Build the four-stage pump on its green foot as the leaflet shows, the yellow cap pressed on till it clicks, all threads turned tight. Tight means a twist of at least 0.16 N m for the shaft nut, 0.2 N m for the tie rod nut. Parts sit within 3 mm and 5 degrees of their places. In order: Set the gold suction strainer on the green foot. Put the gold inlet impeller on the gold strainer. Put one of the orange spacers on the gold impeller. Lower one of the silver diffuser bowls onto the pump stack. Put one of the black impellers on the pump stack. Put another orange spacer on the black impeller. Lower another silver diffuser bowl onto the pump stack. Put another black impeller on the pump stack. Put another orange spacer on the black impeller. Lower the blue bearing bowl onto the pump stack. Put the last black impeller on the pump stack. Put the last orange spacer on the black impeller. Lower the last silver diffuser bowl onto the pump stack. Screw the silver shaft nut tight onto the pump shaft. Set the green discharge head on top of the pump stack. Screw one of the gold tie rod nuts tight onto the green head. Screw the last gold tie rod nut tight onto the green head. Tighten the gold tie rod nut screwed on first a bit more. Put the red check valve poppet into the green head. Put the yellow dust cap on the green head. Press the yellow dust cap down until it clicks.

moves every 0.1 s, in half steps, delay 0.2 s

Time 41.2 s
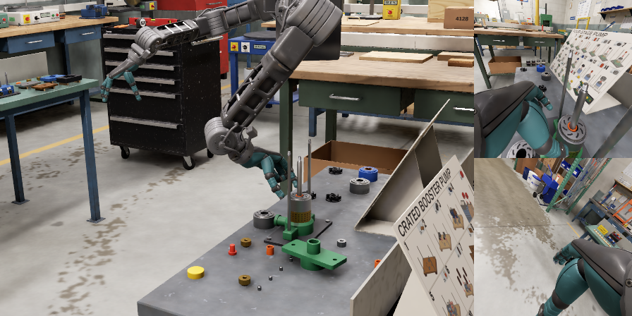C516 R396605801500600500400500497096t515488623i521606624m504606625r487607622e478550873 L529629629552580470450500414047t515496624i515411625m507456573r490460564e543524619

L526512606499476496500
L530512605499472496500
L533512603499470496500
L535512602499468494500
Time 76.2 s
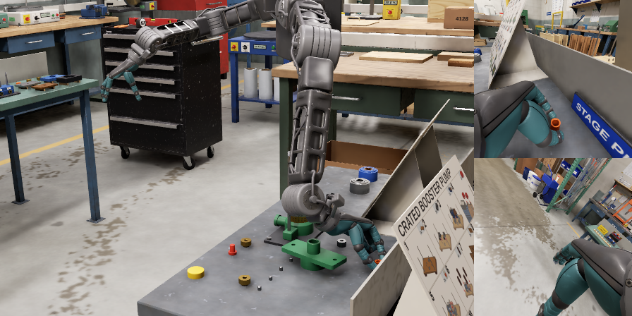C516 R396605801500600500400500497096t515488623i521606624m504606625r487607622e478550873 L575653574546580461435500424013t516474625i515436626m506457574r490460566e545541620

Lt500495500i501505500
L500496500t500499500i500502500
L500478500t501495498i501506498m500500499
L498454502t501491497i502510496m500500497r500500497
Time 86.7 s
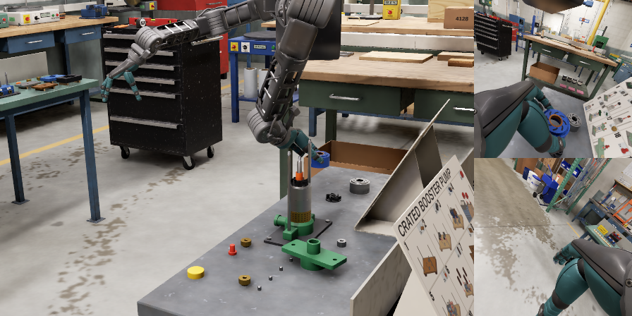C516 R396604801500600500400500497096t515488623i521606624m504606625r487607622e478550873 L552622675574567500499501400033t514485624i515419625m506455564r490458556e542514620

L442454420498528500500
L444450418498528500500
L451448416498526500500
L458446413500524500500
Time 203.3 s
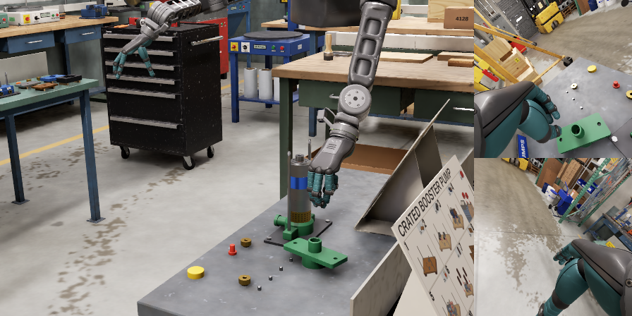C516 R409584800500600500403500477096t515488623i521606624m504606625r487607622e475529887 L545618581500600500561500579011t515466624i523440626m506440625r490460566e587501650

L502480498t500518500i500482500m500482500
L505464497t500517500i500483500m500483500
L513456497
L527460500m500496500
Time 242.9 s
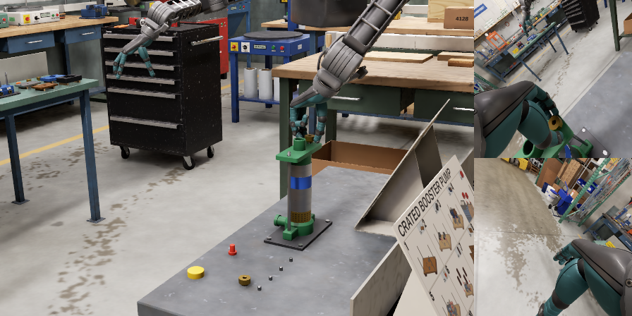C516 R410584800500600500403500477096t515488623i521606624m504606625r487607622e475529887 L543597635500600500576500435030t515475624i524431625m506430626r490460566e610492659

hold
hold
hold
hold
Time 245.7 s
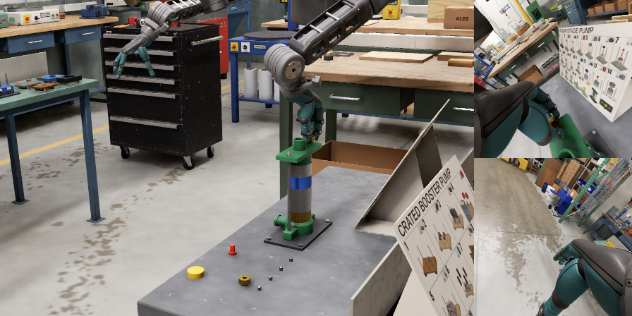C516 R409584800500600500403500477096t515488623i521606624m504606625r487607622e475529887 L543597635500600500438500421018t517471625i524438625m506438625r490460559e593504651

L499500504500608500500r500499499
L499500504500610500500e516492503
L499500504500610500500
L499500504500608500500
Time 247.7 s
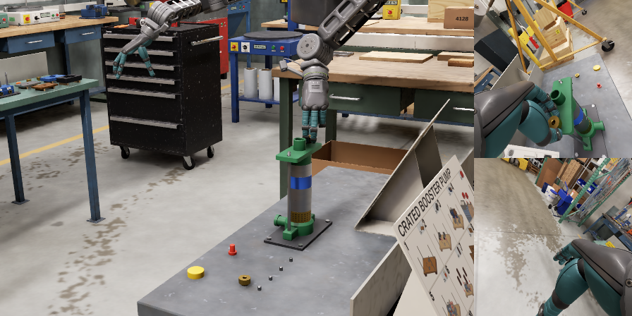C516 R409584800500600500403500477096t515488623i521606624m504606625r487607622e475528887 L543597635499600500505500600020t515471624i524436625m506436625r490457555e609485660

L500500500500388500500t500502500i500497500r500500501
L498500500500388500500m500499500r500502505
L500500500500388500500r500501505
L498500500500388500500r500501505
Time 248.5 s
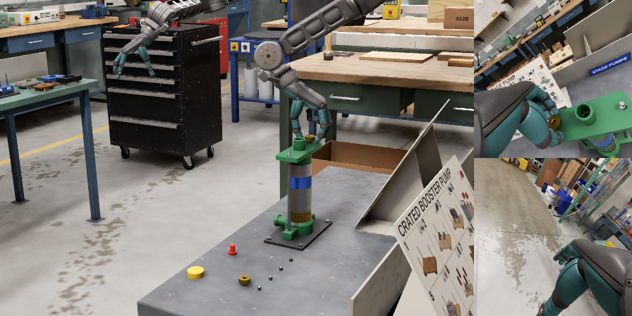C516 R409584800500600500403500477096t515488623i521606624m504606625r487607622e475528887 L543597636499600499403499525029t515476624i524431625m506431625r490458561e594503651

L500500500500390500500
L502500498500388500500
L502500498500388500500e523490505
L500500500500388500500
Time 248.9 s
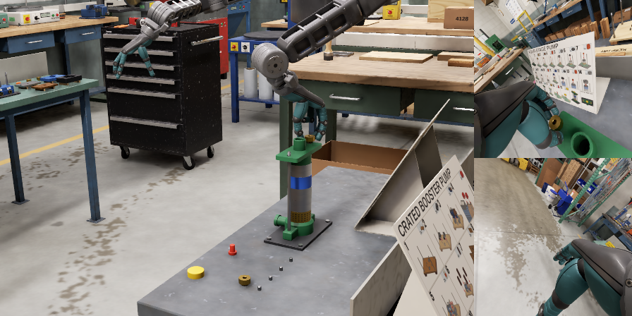C516 R409584800500600500403500477096t515488623i521606624m504606625r487607622e475528887 L543597636500600500414500449029t515476624i524431625m506431625r490460566e592505651

L500500502500390502500
L502498500500390502500e551468519
L502500500502388502500
L502500500502388502500
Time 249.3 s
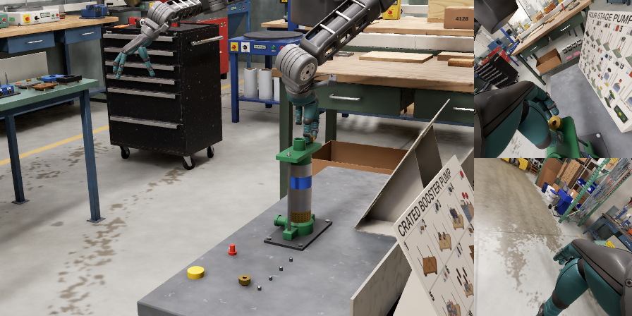C516 R409584800500600500403500477096t515488623i521606624m504606625r487607622e475529887 L543597636500600499485500401029t515476624i524431625m506431625r490460566e597502652

L502502502500388500500
L502500502500390500500
L502500502500396502500e555462539
L502500502500432502500
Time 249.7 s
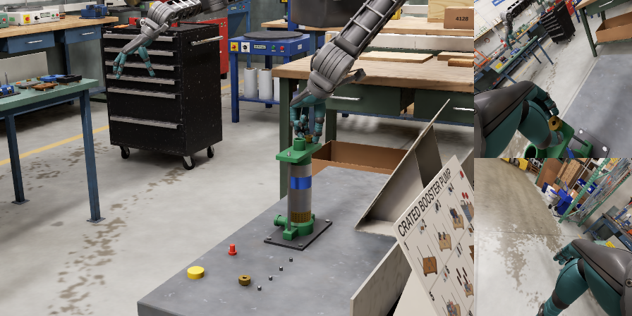C516 R409584800500600500403500477096t515488623i521606624m504606625r487607622e475529887 L543597635500600500560500420029t515476624i524431625m506431625r490460566e608494657

hold
L500500502
hold
Lt500495500i499505500m500505500
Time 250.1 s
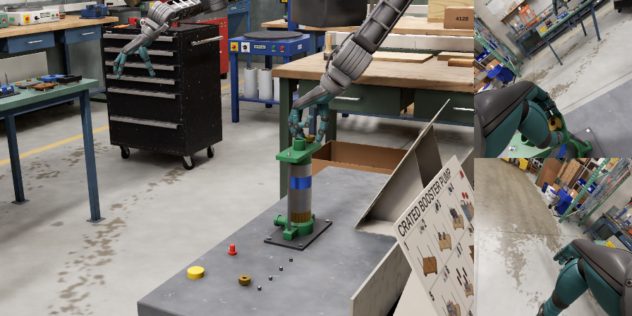C516 R410584800500600500403500477096t515488623i521606624m504606625r487607622e475529887 L543597636500600500591500458029t515476624i524431625m506431625r490460566e615489662

hold
L498500500500502500500t500495500i500505500m500505500
L498500500500506500500t500501500i500505500m500505500
L498500500500512500500t500501500i500505500m500500499
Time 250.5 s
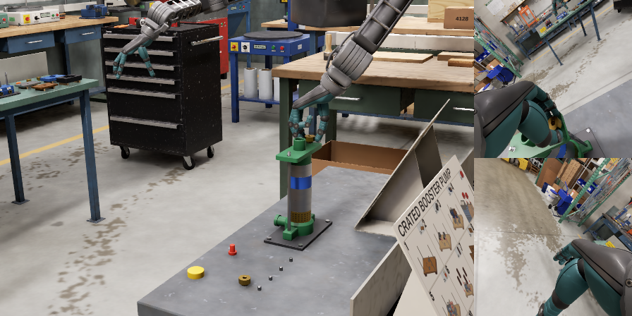C516 R410584800500600500403500477096t515488623i521606624m504606625r487607622e475529887 L543597636500600500591500458025t515473624i524434625m506434625r490460566e616489662

L500500500500528500500t500498500i500501500m500501500
L500500500500548500500t501491498i500502499m500503499r500500499
L500500500500574500500t501486497i499504498m500506498r500500497
L498500500500594500500i499505498m500506497
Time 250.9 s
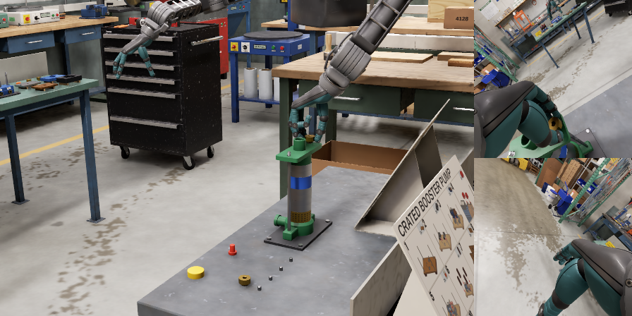C516 R409584800500600500403500477096t515488623i521606624m504606625r487607622e475529887 L543597636499600500586501449022t515474625i524438626m506436625r490460566e614490661

L498500500500604500500t500487496i499506498m500507497r500500497
L498500502500608500500t499486495r500500497
L498500502498608498500t499484495i499507498m499507497r500500497
L498500502498608498500r500500497
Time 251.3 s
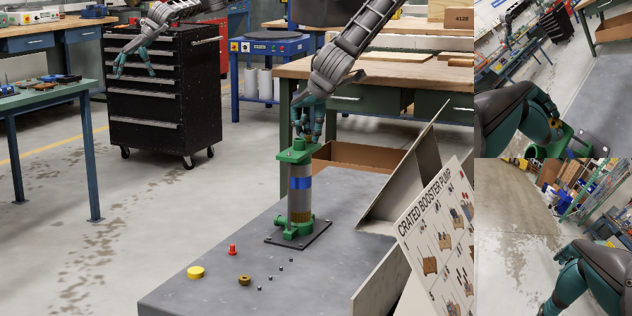C516 R410584800500600500403500477096t515488623i521606624m504606625r487607622e475529887 L543597635499600500542500409018t516471625i524438625m507438625r490460563e605496656

L498500502500608500500r500499497
L498500502500608500500r500499497
L497500503500608500500
L497500503498608498500
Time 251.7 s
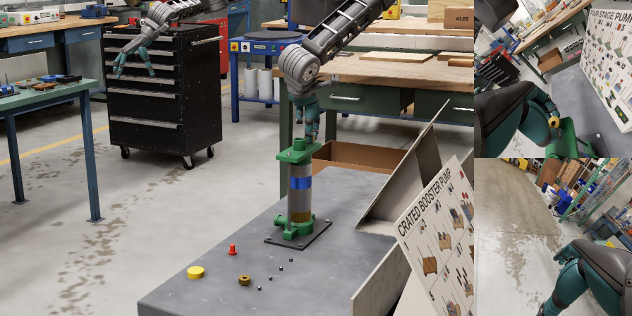C516 R410584800500600500403500477096t515488623i521606624m504606625r487607622e475529887 L543597635499600500468500405018t516471624i524439625m506438625r490460559e596502652

L497500503498608498500t498484496r500499499
L497500503500608500500
L499500504500608500500
L499500504500610500500r500499499e520490504
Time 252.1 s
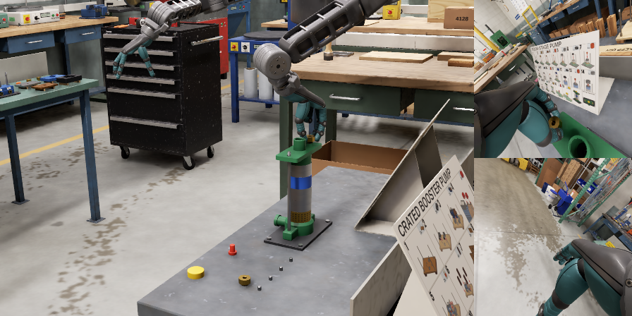C516 R410584800500600500403500477096t515488623i521606624m504606625r487607622e475529887 L543597635500600500412500453018t516471624i524438625m506438625r490459557e591505651

L499500506500610500500
L499500506500608500500
L501500504500608500500t497486495e538468514
L501500504500608500500
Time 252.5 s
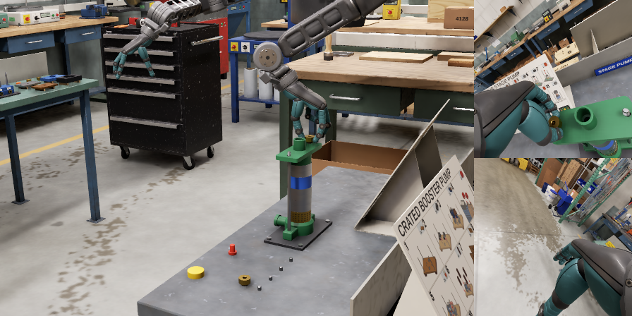C516 R409584800500600500403500477096t515488623i521606624m504606625r487607622e475529887 L543597635500600500401500517018t516470624i524438625m506438625r490458556e594503651

L501500504500608500500
L501500504500610500500
L501500504502610500500
L503500505502602500500e543438536
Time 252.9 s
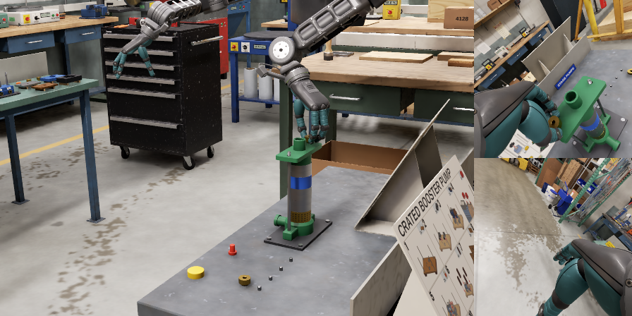C516 R409584800500600500403500477096t515488623i521606624m504606625r487607622e475529887 L543597635500600499447501585018t515470624i524438625m506437625r490457556e602496655

L503498505502566500500
L503500505502528502500
hold
hold
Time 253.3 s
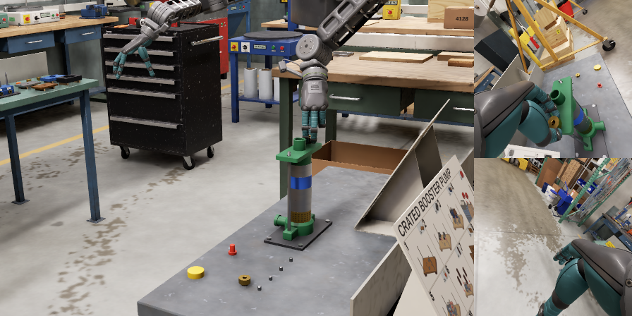C516 R409584800500600500403500477096t515488623i521606624m504606625r487607622e475529887 L543597635500600499510501600018t515470624i524438625m506437625r490457556e610485660

L501500504500496500500t499489497i499506498m500506498
L501500504500486500500t500496499i500502499m500502499
L502500502502450500500t500501500i500499500m500499500
L502500502502414500500t500503500i500497500m500497500
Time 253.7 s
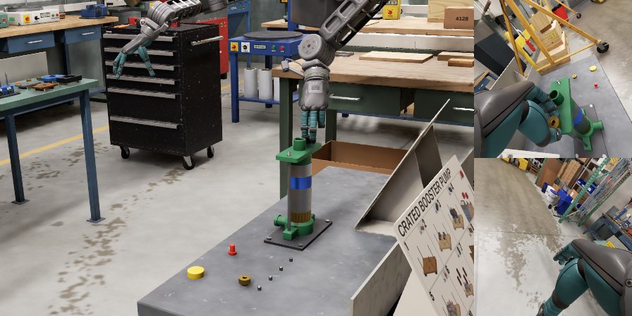C516 R409584800500600500403500477096t515488623i521606624m504606625r487607622e475529887 L543597635500600499512501599018t514470624i524438625m506437625r490457556e610484660

L500500502502394500500t500505500i499496500m500496500
L500500502500388500500
L500500502500388500500t500501500i500498500
L498500502500388500500i500498500m500499500r500500501
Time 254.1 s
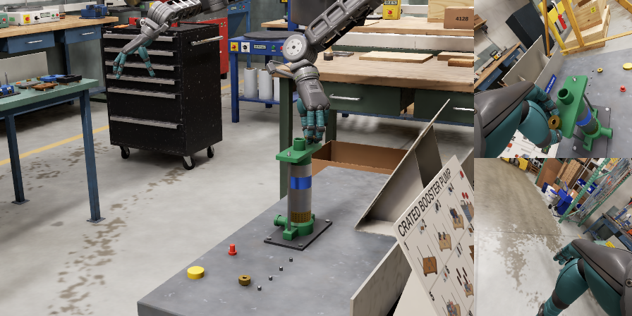C516 R409584800500600500403500477096t515488623i521606624m504606625r487607622e475529887 L543597636500600500462500593025t514473624i524434625m506434625r490457556e605492656

L498500500500388500500t501500500i500498500r500501505
L500500500500388500500r500503506
L500500500500388500500r500502507
L500500500502390500500r500501505
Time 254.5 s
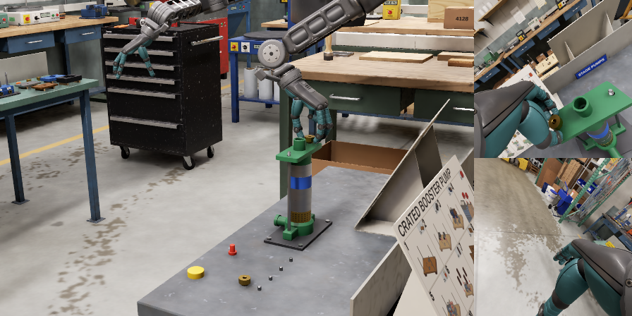C516 R409584800500600500403500477096t515488623i521606624m504606625r487607622e475529887 L543597636499600500408499538028t514475624i524432625m506432625r490458557e596502652

L500500498502390500500r500500504
L500500498500390500500
L502500500500388500500
L502500500500388500500
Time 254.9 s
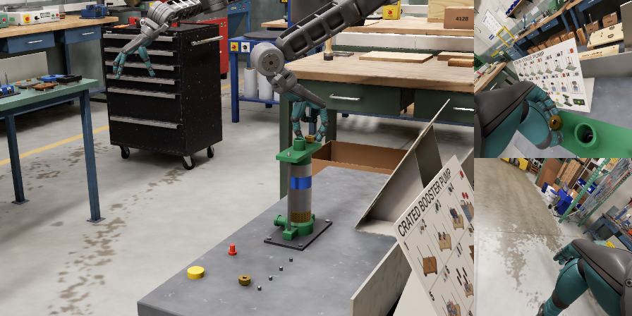C516 R409584800500600500403500477096t515488623i521606624m504606625r487607622e475529887 L543597636499600500408499462029t515475624i524431625m506431625r490460565e592505651

Re500498500 L502500500502388500500e531486509
L500500500502390500500
L500500500500390502500
L502500500500390500500
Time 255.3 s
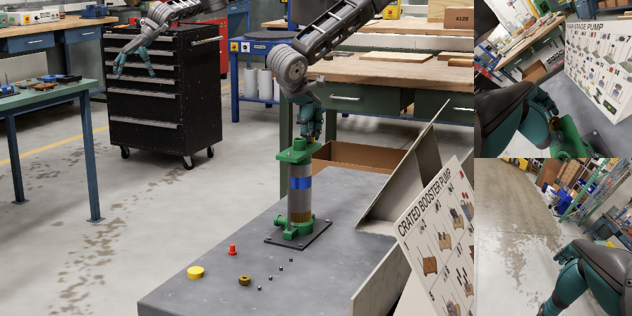C516 R409584800500600500403500477096t515488623i521606624m504606625r487607622e475529887 L543597636500600500462500407029t515475624i524431625m506431625r490460566e595503652

L502500500500388502500
L502500502500388502500e562458534
L503500503500390502500
L502500502502398502500
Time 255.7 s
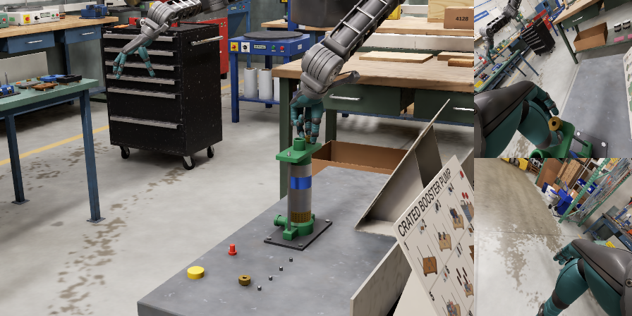C516 R410584800500600500403500477096t515488623i521606624m504606625r487607622e475528887 L543597636500600500539500408029t515475624i524431625m506431625r490460566e605496655

L502500502500432500500
L500500502500472500500
hold
hold
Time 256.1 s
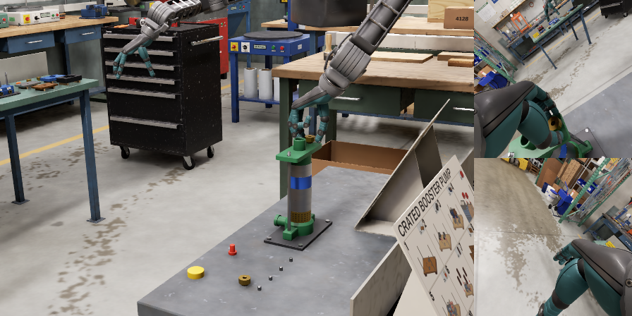C516 R410584800500600500403500477096t515488623i521606624m504606625r487607622e475528887 L543597636500600500588500453029t515475624i524431625m506431625r490460566e614489661

Lt500496501i500505500m501505500
L500500500500504500500
L500500500500508500500t500496500i500505500m500505500
L500500500500512500500t500500499i500505500m500505500
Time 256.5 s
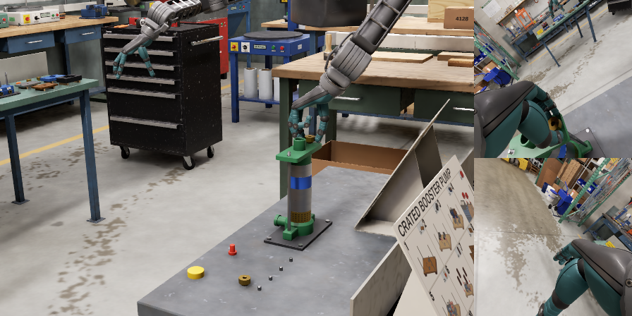C516 R410584800500600500403500477096t515488623i521606624m504606625r487607622e475528887 L543597636500600500589500454025t515474625i524433625m506434625r490460566e615489662

L500500500500528500500i500505500m500501500
L500500500500548500500i500506500
L500500500500578500500t500497500i499501500m500503499e465534474
L500500500500600500500t500491499i499503499m500506498r500500499
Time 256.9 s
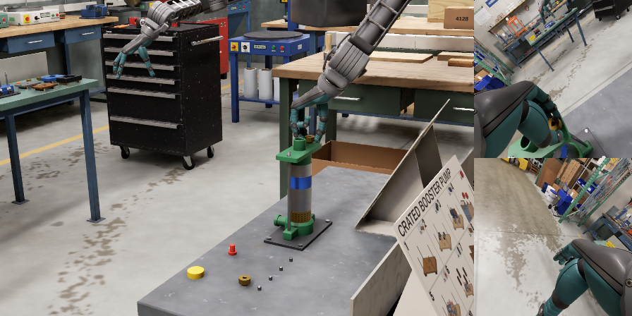C516 R409584800500600500403500477096t515488623i521606624m504606625r487607622e475528887 L543597636500600500581500442021t515474624i524439626m506436626r490460566e613490661

L498500500500614500500t501487497i499505497m499508497r500500497
L498500500500616500500t500486496i499506497
L496500499498616500500t499485496i499506498m500508497r500500497
L496500501498616500500i499506498m500508497r500500497
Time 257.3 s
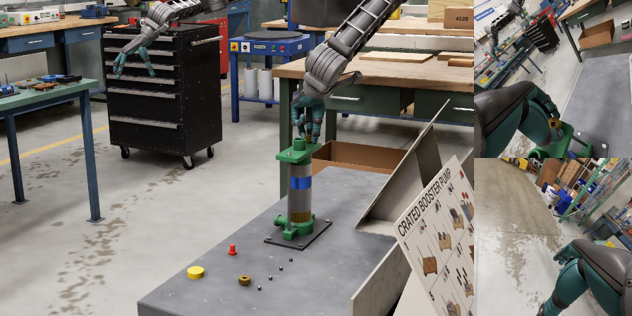C516 R410584800500600500403500477096t515488623i521606624m504606625r487607622e475528887 L543597636499600500524500403018t517472624i524440625m506438625r490460564e604497655

L496500501500616498500t498485496
L495500503500616498500r500500497
L495500503500618500500
L495500505500618500500t497485496r500499497
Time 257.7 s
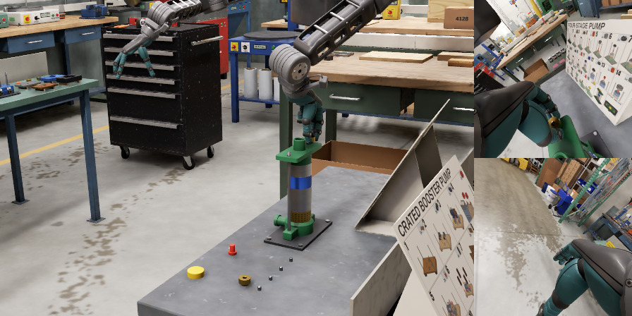C516 R410584800500600500403500477096t515488623i521606624m504606625r487607622e475528887 L544597635500600500447500415018t517472624i524440625m506438626r490460561e595503651

L497500505500618500500
L497500505500616500500
L499500506500616500500i498507498r500499499e520488504
L498500508500618500500
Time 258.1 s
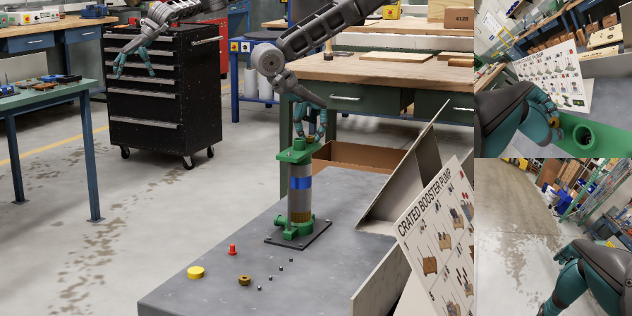C516 R410584800500600500403500477096t515488623i521606624m504606625r487607622e475528887 L543597635500600500402500481018t517471624i524439625m506438626r490459557e592505651

L498500508500618500500t496486496r500499499
L501502506500618500500e541462517
L501502506500616500500
L503500507502616500500
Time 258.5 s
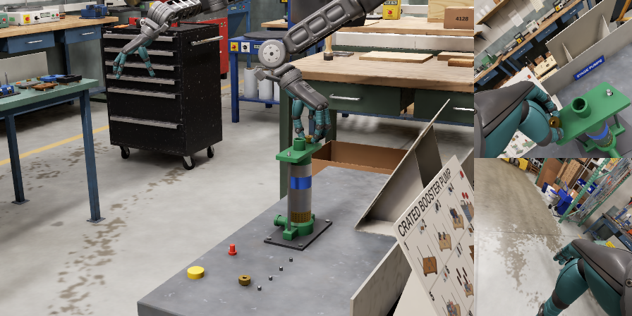C516 R409584800500600500403500477096t515488623i521606624m504606625r487607622e475529887 L543597635500600499419501558018t517471624i524439625m506438626r490458556e597501652

L503500507502618500500e552436536
L503500507502612500500
L505500507500572500500
L505500507500530500500t496486495r500499499
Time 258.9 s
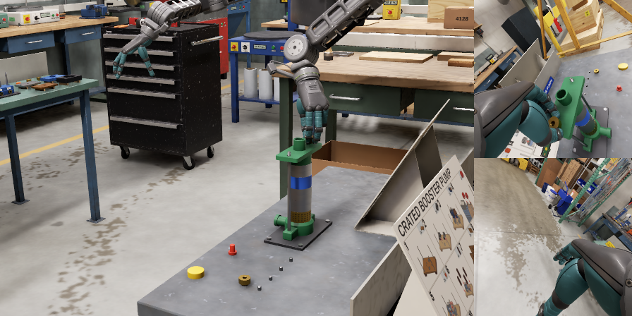C516 R409584800500600500403500477096t515488623i521606624m504606625r487607622e475529887 L543597635500600499486501599018t516471624i524439625m506437626r490458556e606490657

hold
hold
L505500505502496500500t498490497i499506498m500508497
L503500505502486500500t499497499i500502499m500503499
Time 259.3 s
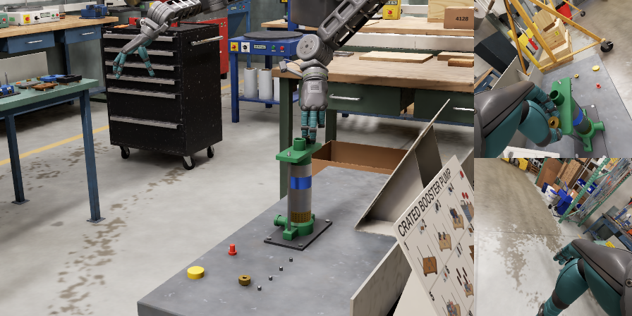C516 R409584800500600500403500477096t515488623i521606624m504606625r487607622e475529887 L543597635500600499509501600018t515471624i524439625m506437626r490457555e610485660

L503500503502450500500t500501500i500499500m500499500
L503502503502414502500t500503500i500497500m500497500
L501502504502392500500t500505500i499495500m500495500
L499500504502388500500t500505500i499494499m500495499r500502505
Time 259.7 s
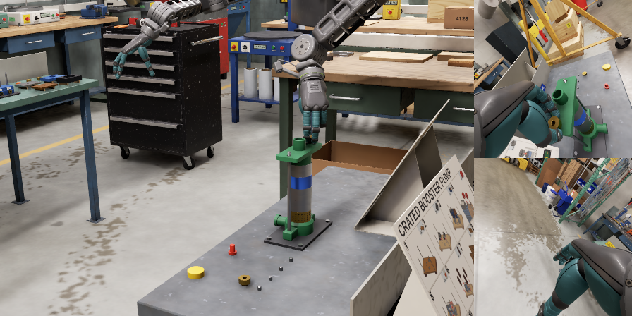C516 R409584800500600500403500477096t515488623i521606624m504606625r487607622e475529887 L543597635500600499486501599021t515472624i525437626m506435627r490457555e608487659

L500500502500386500500t500502500i499494499m500497499r500501505
L500500502500386500500i500497500r500501505
L498500502500388500500i500500501r500501505
L498500500502390500500m500501500r500501505
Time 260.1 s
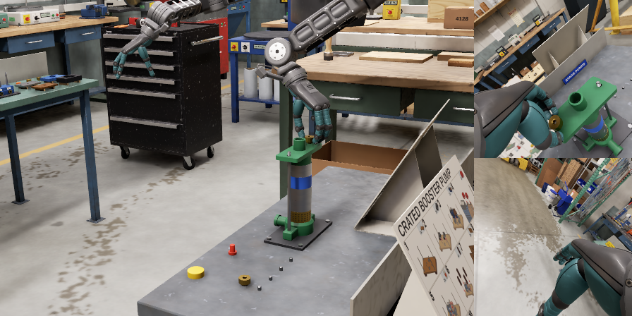C516 R409584800500600500403500477096t515488623i521606624m504606625r487607622e475529887 L543597636499600499420500560031t515476624i523430625m506430625r490458560e599498653

L500500498502388500500r500501504
L500500498500388500500
L500500500500388500500
L500500502500390500500
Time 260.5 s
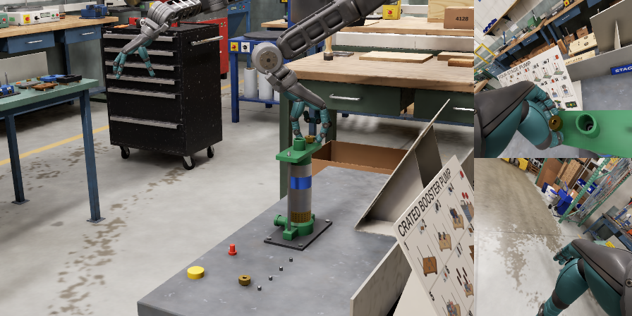C516 R409584800500600500403500477096t515488623i521606624m504606625r487607622e475529887 L543597636499600500401499485030t515476624i523431626m506431625r490459565e593505651

L502500500502388500500
L502500498502388500500
L502500498500388500500e535482510
L502500500500390500500
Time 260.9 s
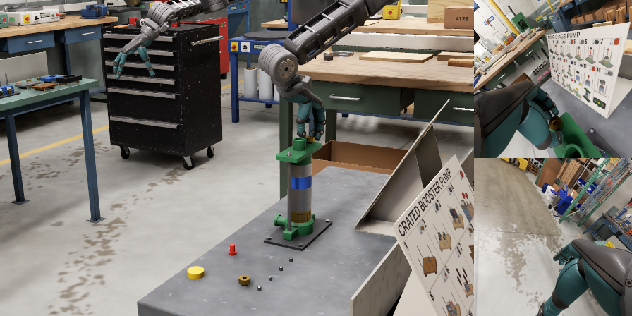C516 R409584800500600500403500477096t515488623i521606624m504606625r487607622e475529887 L543597636500600500441500419030t515476624i523431626m506431625r490460566e592505651

L500500502500390502500
L502500500500388502500
L502500500500388502500e561462530
L502500500502388502500
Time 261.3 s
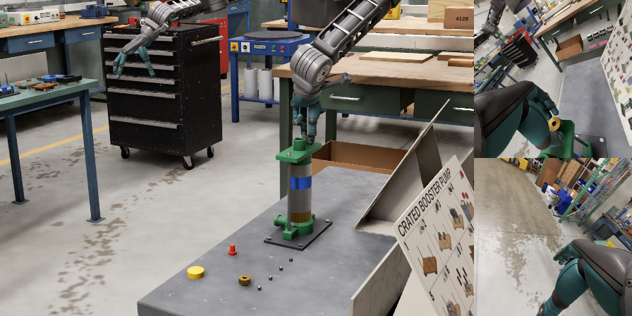C516 R409584800500600500403500477096t515488623i521606624m504606625r487607622e475529887 L543597636500600499515499401030t515476624i523431626m506431625r490460566e600500653

L501500504502390502500
L502500502500396500500
L502500502500432500500
hold
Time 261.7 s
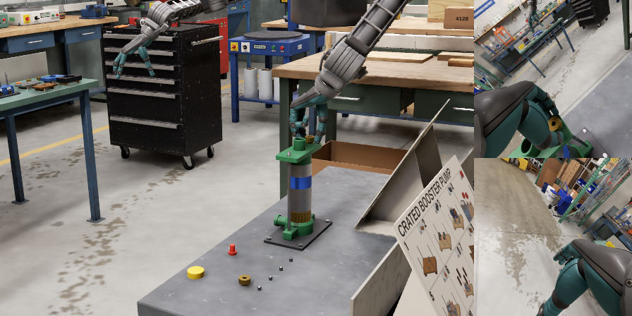C516 R409584800500600500403500477096t515488623i521606624m504606625r487607622e475528887 L543597636500600500581500441030t515476624i523431626m506431625r490460566e612492659

L500500502500496502500
hold
hold
L500500500500502500500t500496501i500506500m500505500
